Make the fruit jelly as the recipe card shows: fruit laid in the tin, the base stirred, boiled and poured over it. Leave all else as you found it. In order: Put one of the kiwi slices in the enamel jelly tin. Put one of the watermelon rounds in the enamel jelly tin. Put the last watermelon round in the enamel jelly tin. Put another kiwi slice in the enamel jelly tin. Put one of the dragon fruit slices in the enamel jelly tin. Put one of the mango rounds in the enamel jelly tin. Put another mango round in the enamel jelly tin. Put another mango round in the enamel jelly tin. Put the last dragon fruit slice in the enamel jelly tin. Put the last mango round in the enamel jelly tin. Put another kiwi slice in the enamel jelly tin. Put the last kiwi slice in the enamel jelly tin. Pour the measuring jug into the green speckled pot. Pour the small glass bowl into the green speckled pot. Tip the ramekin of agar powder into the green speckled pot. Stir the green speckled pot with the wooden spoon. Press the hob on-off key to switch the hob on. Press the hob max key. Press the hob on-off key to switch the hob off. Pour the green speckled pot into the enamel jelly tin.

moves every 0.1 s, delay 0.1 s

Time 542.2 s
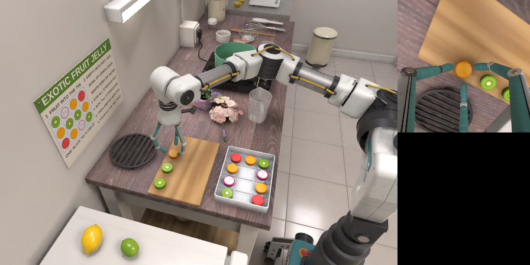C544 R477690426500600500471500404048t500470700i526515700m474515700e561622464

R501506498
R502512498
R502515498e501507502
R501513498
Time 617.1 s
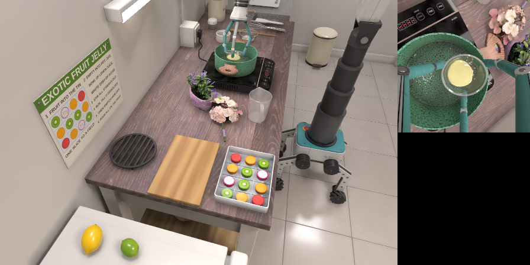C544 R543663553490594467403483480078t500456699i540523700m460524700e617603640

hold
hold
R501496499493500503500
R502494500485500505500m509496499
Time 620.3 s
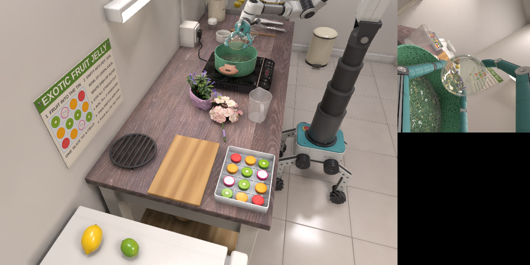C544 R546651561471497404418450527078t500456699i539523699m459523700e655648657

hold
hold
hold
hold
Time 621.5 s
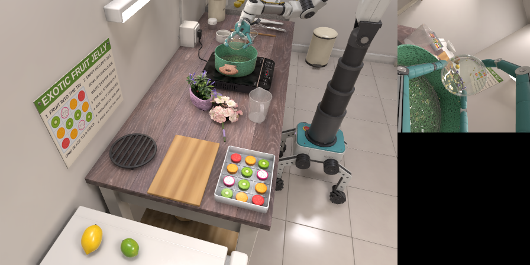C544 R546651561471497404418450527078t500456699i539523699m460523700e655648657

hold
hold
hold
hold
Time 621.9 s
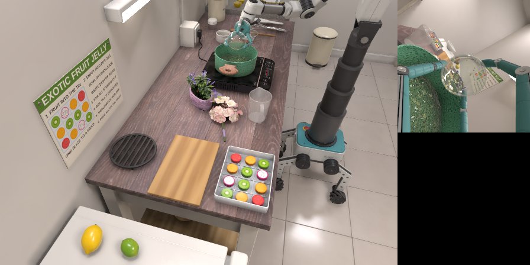C544 R546651561471497404418450527078t500456699i539523699m460523700e655648657

hold
hold
hold
hold
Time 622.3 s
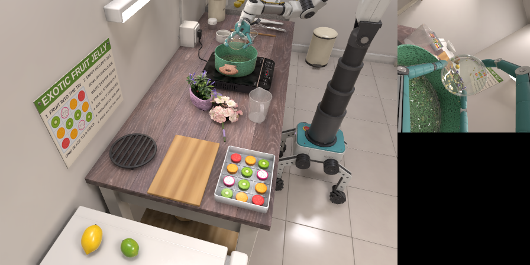C544 R546651561471497404418450527078t500456699i539523699m460523700e655648657

hold
hold
hold
R500498496507500498500
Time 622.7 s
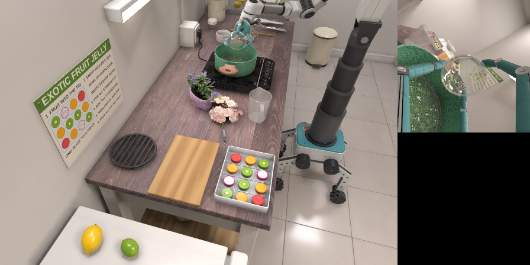C544 R546651561471497404418450527078t500456699i539523699m460523700e655648657

R499497493514500495500t500506500i493494499
R498495490523500493500
R499495489528500491500
R503492493532500491500
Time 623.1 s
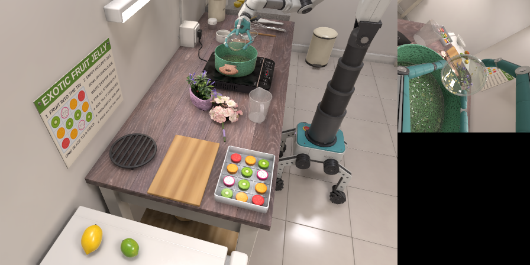C544 R545652558472520406414451515078t500456699i540522699m460523700e649639664

R509491502533500491500
R521490520531501491500
R531488535528501491500
R538488546525501492500
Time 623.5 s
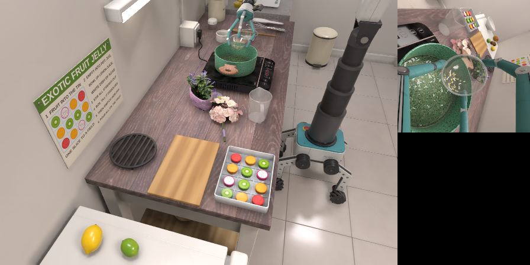C544 R551652565476556421409458498078t500456699i540522699m460523700e643624675

R541488550523500493500
R542492550522500493500i491495499m508495498e510466535
R542496550522499493500
R542501549522499492500
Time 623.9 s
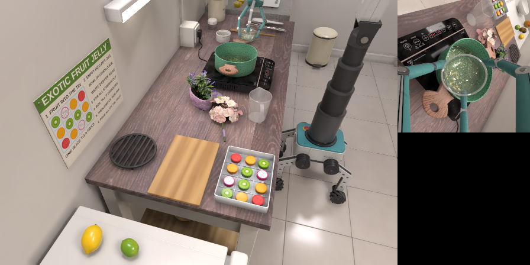C544 R565650584481577439406468489078t500456699i540522699m460523699e646612688

R542505548522499492500
R540512547521500493500
R539519545520500493500
R536530542519500494500
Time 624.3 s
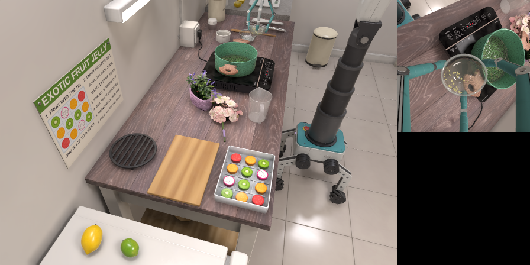C544 R580655603488591461404479482078t500456699i540522699m460523699e652605696

R534536539518500494500
R532542536517500494500
R531544536517500494500
R531545536517499495500e516505508
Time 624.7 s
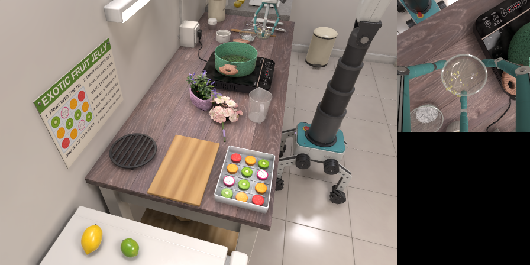C544 R592670618494598481403490479078t500456699i540522699m460523699e657606699

R530544535516500495500
R526541529513500496500
R520538521510500497500
R512533512507500498500
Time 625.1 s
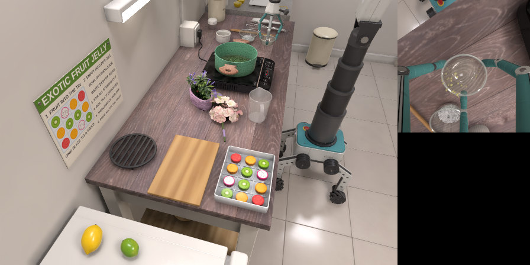C544 R601685630499600497403498478078t500456699i540522699m460523699e662609701

R506529505
R502518501
hold
hold
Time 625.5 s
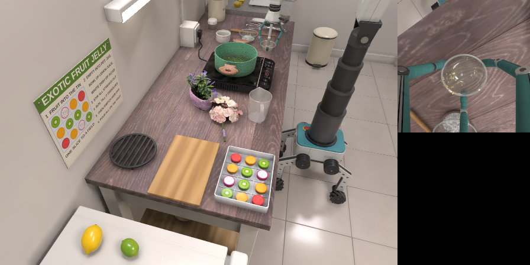C544 R603693632500600500403501478078t500456699i540522699m460523699e663613700

R501499498
hold
Rt500507499m507495500
hold
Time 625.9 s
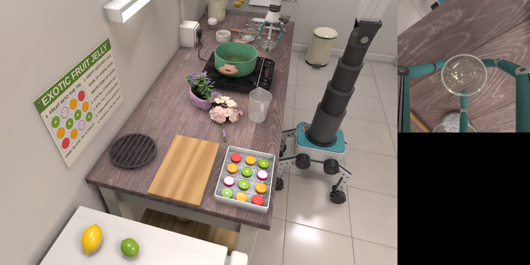C544 R603693632500600500403500478078t500456699i540522699m460523699e663613700

hold
hold
R500498499t500505499i493495499
R500497499t500502500i497498500m503498500
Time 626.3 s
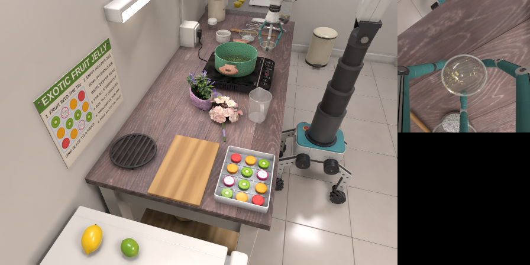C544 R603693632500600500403500478078t500456699i540523699m459523699e663613700

Rt500499500i501500500m499500500
R501497499t500499500i501501500m499501500
R501497499t500498500i502501500m498501500
R500494499t500498500i502501500m498501500
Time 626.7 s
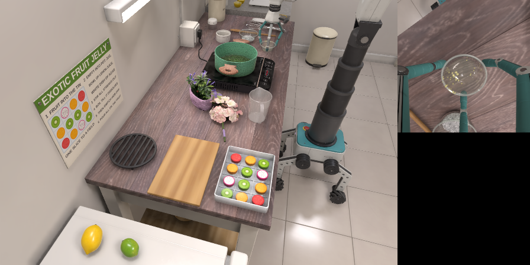C544 R603692632500600500403500478083t500454699i542524699m457524700e663612700

R499483499t500495500i504502500m496502500
R495472501t500488500i509505500m492505500
R482470510t500486500i511507500m490506500
R466476520t500492500i506504500m494504500e490482502
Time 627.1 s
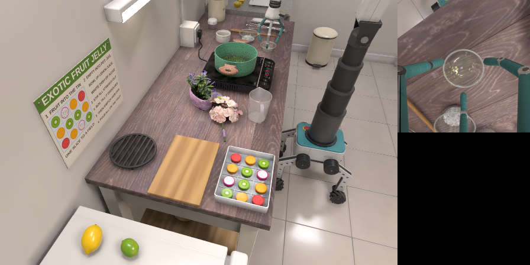C544 R600685633500600500403500478103t500442699i550529700m450529700e662609701

R453485527t500499500i501501500m499501500e486484498
R447491530e484487495
R446495531e482491492
R446495531e481492490
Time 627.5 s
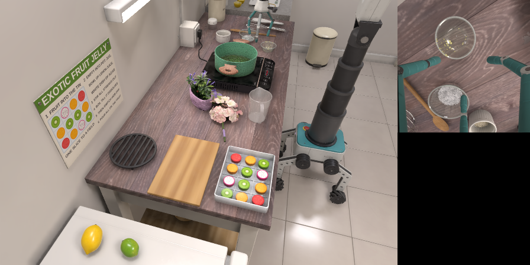C544 R583682643501600500403501478106t500441699i551530700m448530700e655604699

R446495532
R446495532
R447496531
R447496531
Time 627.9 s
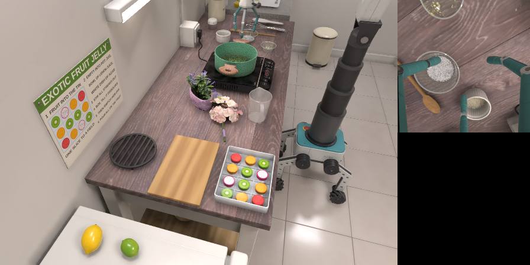C544 R564681655501600500403501478106t500441699i551530700m449530700e647602693

R447495531
R448496530
R455502526
R466507520
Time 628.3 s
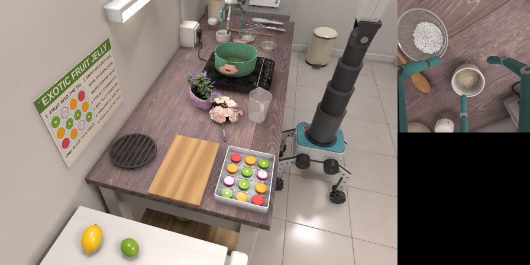C544 R545680666501600499403501477106t500441699i551530700m449530700e635600682

R481507512
hold
hold
hold
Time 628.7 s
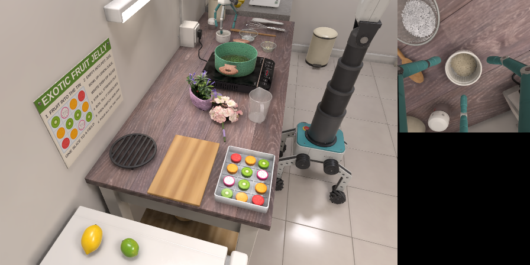C544 R540682669500600500403500478106t500441699i551530700m449530700e632600677

R501499499
hold
hold
hold
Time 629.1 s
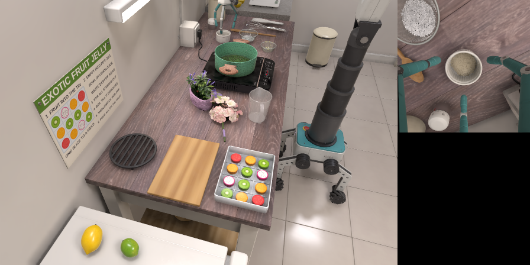C544 R540682669500600500403500478106t500441699i551530700m449530700e632600677

hold
hold
hold
hold
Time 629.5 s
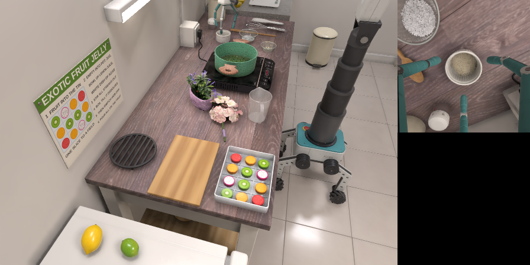C544 R540682669500600500403500478106t500441699i551530700m449530700e632600677

hold
hold
hold
hold
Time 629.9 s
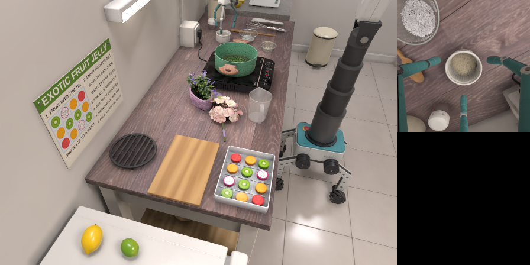C544 R540682669500600500403500478106t500441699i551530700m449530700e632600677

hold
hold
hold
hold
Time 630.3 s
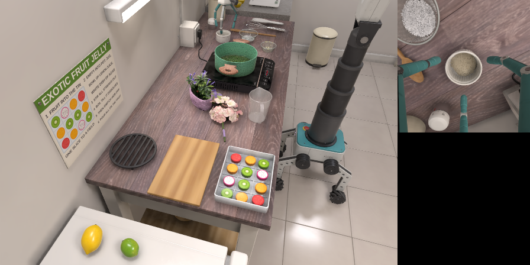C544 R540682669500600500403500478106t500441699i551530700m449530700e632600677

hold
hold
hold
R501500498
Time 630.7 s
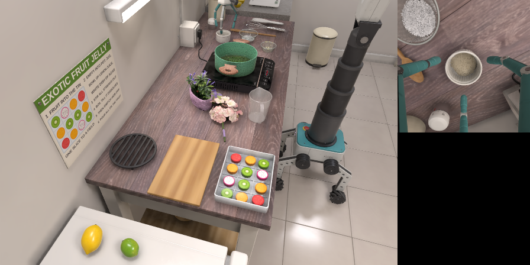C544 R540682669500600500403500478106t500441699i551530700m449530700e632600677

R501509499e497501496
R500520499
R500529499
R501530499
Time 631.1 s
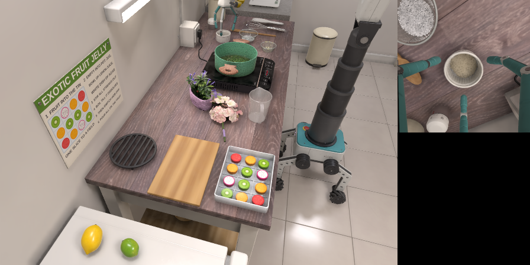C544 R540688669500600500403500478106t500441699i551530700m449530700e631601675

R501521499
hold
hold
hold
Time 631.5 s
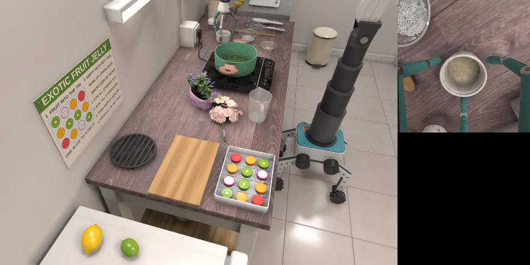C544 R540694670500600500403500478106t500441699i551530700m449530700e631604673

hold
hold
hold
hold
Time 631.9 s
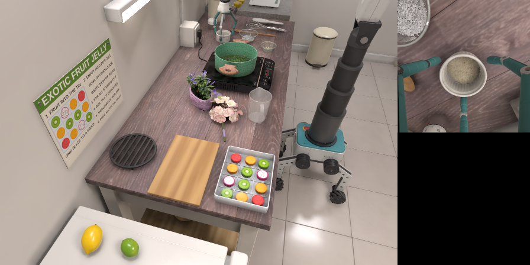C544 R539694669500600500403500478106t500441699i551530700m449530700e631604674

hold
hold
Rt500506500i496498500m504498500
hold
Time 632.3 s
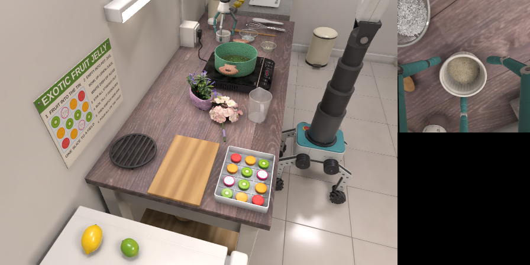C544 R540694669500600500403500478104t500442699i551529700m449529700e631604674

Rt500506500i496498500m504498500
Rt500505500i496497500m504498500
Rt500505500i496497500m504497500
Rt500505500i496497500m504497500
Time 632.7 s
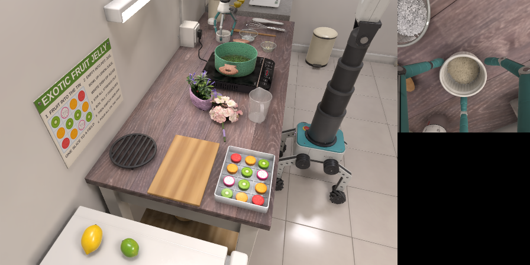C544 R540694669500600500403500478091t500450699i545526700m455526700e631604674

Rt500505500i496498500m504497500
Rt500500501i496498500m504498500
Rt500499500i496498500m504498500
Rt500503500
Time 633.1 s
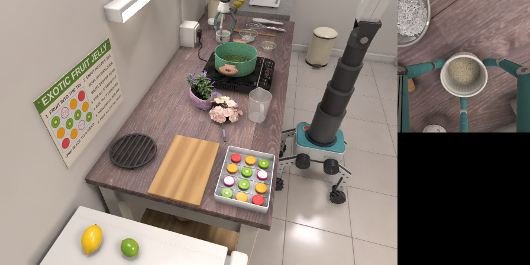C544 R539694669500600500403500478085t500451700i543525700m457524700e631604674

Rt500509499i491495499m509495499
Rt500512499i487493498m513493498
Ri487492498m513492498
Rm513492498
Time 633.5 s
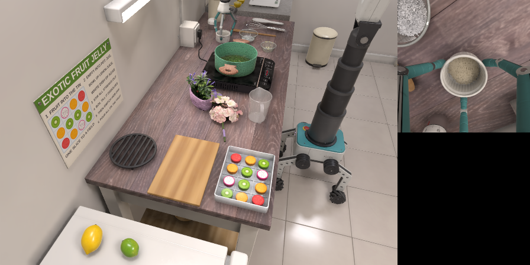C544 R539694669500600500403500478082t500453699i542524699m459524700e631604674

hold
hold
hold
hold
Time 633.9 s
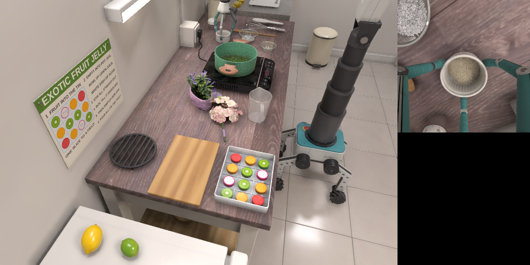C544 R540694669500600500403500478082t500453699i542524699m459524699e631604674

hold
hold
hold
hold
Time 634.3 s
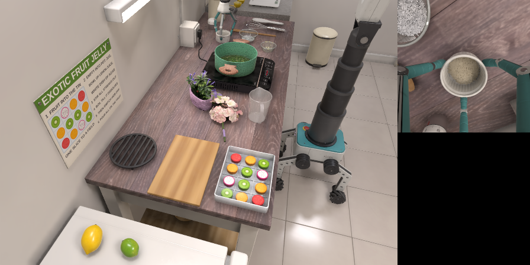C544 R539694669500600500403500478082t500453699i542524699m459524699e631604674

hold
hold
R502487498i487493499
R502475495499499500500
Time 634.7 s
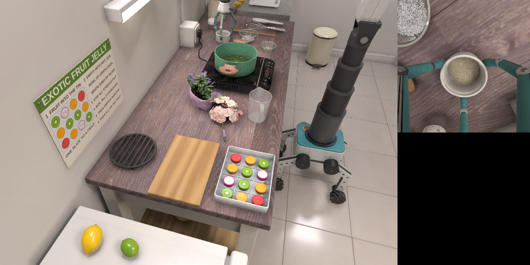C544 R540693669500600500403500478082t500453699i542524699m459524699e631604674

R502463483497500501500
R503459469495500502500
R503459456494500502500e502487508
R504460449493500502500
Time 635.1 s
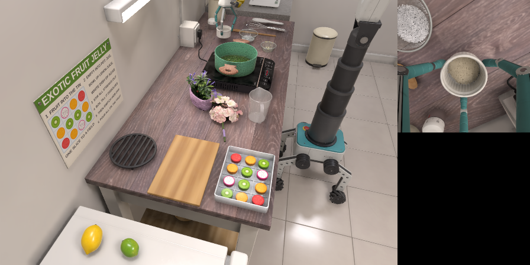C544 R540681661498600496403497477082t500453699i541524700m459524699e632600678

R503461447492500502500
R504462447492500502500
R504463447492500502500
R503463446492500502500
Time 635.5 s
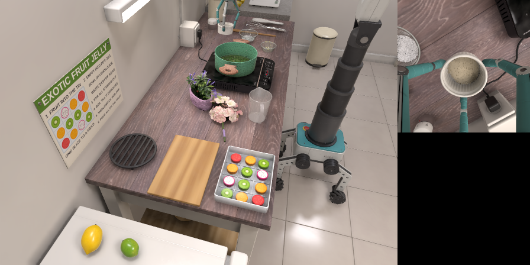C544 R541668642496599487403493478082t500453699i541524700m459524699e632597679

R503464445492499502500i487493498m513493498e495492495
R503465445492499502500
R504469444492500502500
R504474442491500503500
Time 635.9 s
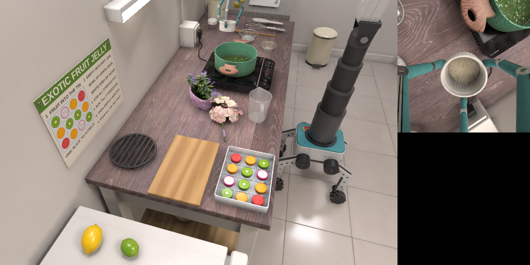C544 R541655620493597476403488479082t500453699i541524700m459524699e630595677

R504481439490500503500
R504486438490500503500
R504488436490500503500e491506484
R503489437491500503500
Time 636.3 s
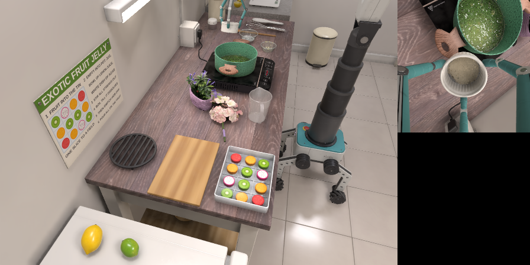C544 R542650601490594466404482480082t500453699i541524700m459524699e627597672

R504493436491499503500
R504497437491500503500
R504505437490500503500
R504511439490500503500
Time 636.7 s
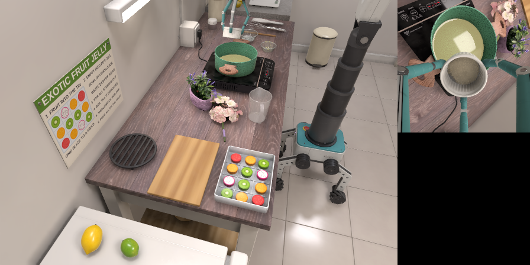C544 R543649578487589457404477482082t500453699i541524700m459524699e624601664

R503518441491500503500
R503521444492500503500m514494499e498521476
R503520452493500502500e499518479
R503515463494500502500
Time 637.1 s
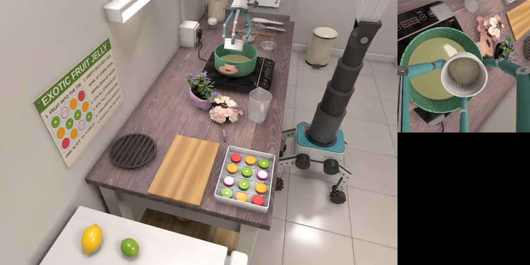C544 R543656558484584448405473485082t500453699i541524700m459524700e623608656

R502508478
R502503489
hold
hold
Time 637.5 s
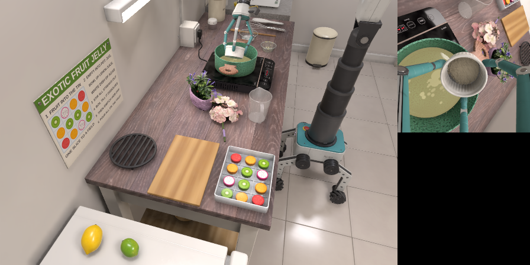C544 R544658552484582445405471486082t500453699i541524700m459524700e623611653

hold
hold
hold
hold
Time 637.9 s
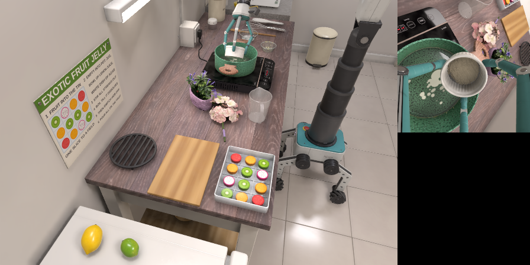C544 R544658552483582445405471486082t500453699i541524700m459524700e623611653

R501499500
hold
hold
hold
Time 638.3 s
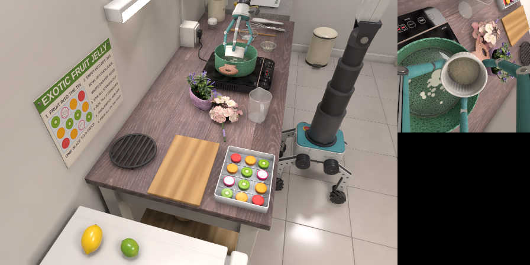C544 R544659552483582445405471486082t500453699i541524700m459524700e623611653

R501497502492500502500
R502496505485500504500
R504495509479500506500
R505494510478500507500
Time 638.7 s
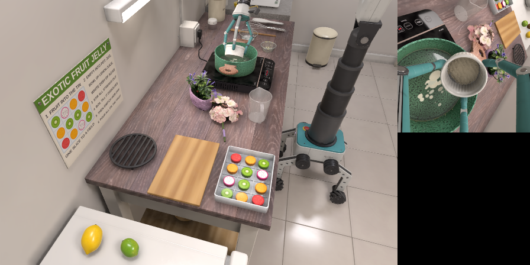C544 R544657553481573434406466490082t500453699i541524700m459524700e628617659

R505495510478500507500
R504496510478500507500
R504496510478500507500
R504497510478500507500
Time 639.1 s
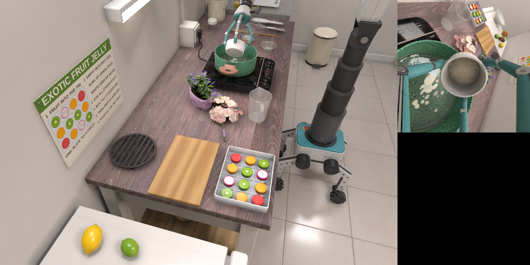C544 R545655556475551418410457500082t500453699i541524700m459524700e639628666

R504497510478500507500
R504497510478500507500
R504495511478500506500
R505493511478500506500
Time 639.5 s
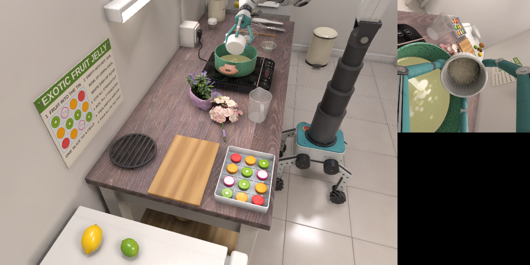C544 R546652560472526407413452513082t500453699i541524700m459524700e649638666

R505487510478500507500
R505482510478500507500
R504477509478500507500e512519482
R504475509478499507500
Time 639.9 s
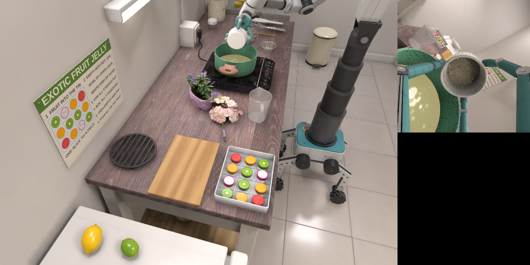C544 R547645563471498404417450526082t500453699i541524699m459524700e656646661

R504475510478500507500
R504475509477500507500
R505475509477500507500
R504475508478500507500
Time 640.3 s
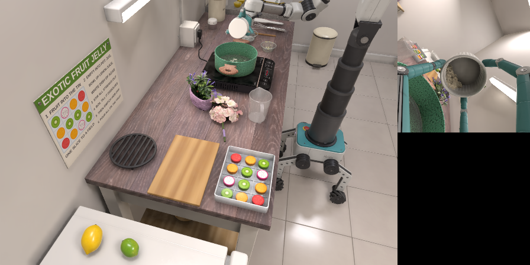C544 R548635568472470409421452539082t500453699i541524699m459524700e658652652

R504476508478500507500
R504477508478500506500
R504477508478500507500
R504478507479500507500
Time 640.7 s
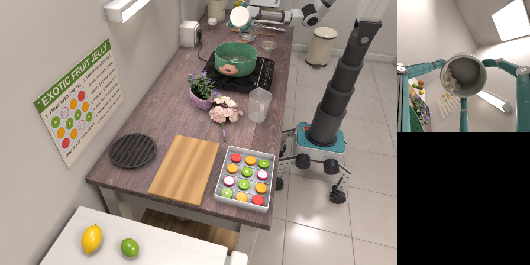C544 R549625572476445420425458551082t500453699i541524699m459524700e658655641

R503484504484500505500
R502490501
R502495499496500501500
R501497499
